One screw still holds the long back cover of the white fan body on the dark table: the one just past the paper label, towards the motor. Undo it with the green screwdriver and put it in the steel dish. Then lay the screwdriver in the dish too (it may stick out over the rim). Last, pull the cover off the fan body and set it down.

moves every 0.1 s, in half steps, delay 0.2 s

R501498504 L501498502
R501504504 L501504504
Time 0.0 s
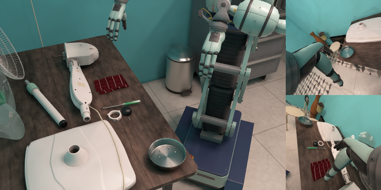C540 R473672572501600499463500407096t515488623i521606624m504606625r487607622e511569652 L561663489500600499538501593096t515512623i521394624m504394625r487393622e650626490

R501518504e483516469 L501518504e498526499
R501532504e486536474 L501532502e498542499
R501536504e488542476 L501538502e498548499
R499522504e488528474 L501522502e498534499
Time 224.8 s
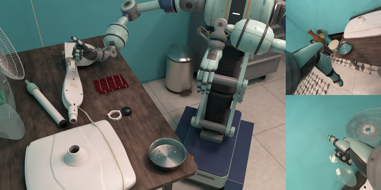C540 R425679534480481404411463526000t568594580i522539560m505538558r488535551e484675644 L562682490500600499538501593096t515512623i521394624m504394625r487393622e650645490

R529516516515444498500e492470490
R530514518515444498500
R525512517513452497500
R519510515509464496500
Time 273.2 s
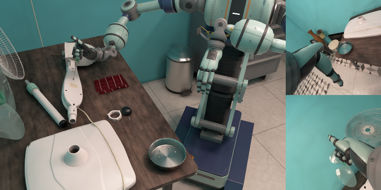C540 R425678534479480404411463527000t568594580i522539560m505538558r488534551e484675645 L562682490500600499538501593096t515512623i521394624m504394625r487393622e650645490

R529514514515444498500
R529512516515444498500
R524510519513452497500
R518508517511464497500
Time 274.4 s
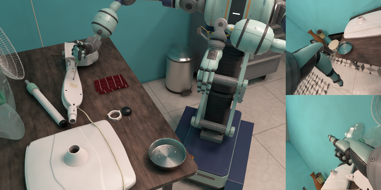C540 R436682535541502409416462461000t568594580i522539560m505538558r488534551e480651643 L562682490500600499538501593096t515512623i521394624m504394625r487393622e650645490

R519508522507470498500
R516508519504480499500
hold
hold
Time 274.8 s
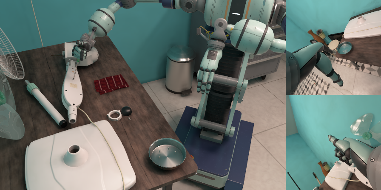C540 R439684537559508420426465442000t568594580i522539560m505538558r488534551e480655643 L562682490500600499538501593096t515512623i521394624m504394625r487393622e650645490

hold
R510506517503484497500
R513506522507472498500
R515508521509468498500
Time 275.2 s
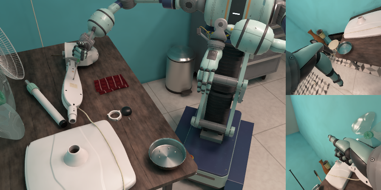C540 R440684537561509421428465440000t568594580i522539560m505538558r488534551e480657643 L562682490500600499538501593096t515512623i521394624m504394625r487393622e650645490

R515508521509470498500
R512508516
R508506510501492498500
hold
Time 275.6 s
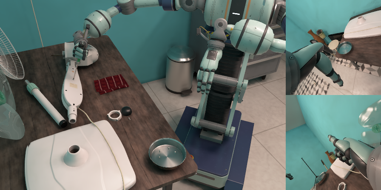C540 R442685540576514436442470424000t568594580i522539560m505538558r488534551e480663640 L562682490500600499538501593096t515512623i521394624m504394625r487393622e650645490

hold
R507506514503486497500
R511508520509472498500
R515510521510466501500
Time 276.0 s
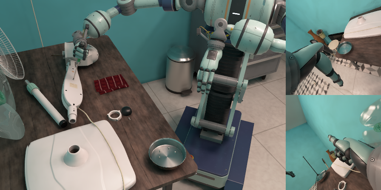C540 R443685541578515439444470423000t568594580i522539560m505538558r488534551e480664639 L562682490500600499538501593096t515512623i521394624m504394625r487393622e650645490

R517512521510468503500
R514510516506478500500
hold
hold
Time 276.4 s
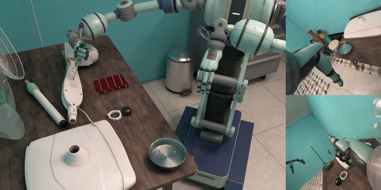C540 R445686545588521458463475411000t568594580i522539560m505538558r488534551e479669631 L562682489500600499538501593096t515512623i521394624m504394625r487393622e650645490

hold
R513510514504486501500
R522516520509472506500
R525518523512466509500
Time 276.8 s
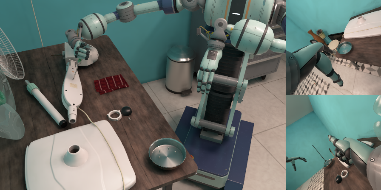C540 R446687545589522461466475409000t568594580i522539560m505538558r488534551e479670629 L562682490500600499538501593096t515512623i521394624m504394625r487393622e650645490

R523518523510468509500
R516512517507480504500
hold
hold
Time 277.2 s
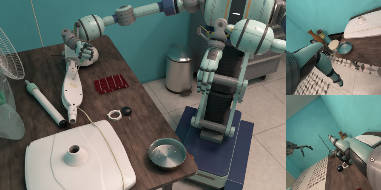C540 R449690550593531483489480403000t568594580i522539560m505537557r488534550e478670619 L562682489500600499538501593096t515512623i521394624m504394625r487393622e650645490

hold
R504496507
R502488507
R507484506
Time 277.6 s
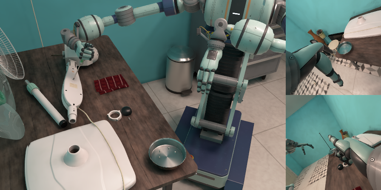C540 R450690550593532485490481402000t568594580i522539560m505537557r488534550e478670617 L562682490500600499538501593096t515512623i521394624m504394625r487393622e650645490

R513484507
hold
hold
R507498504
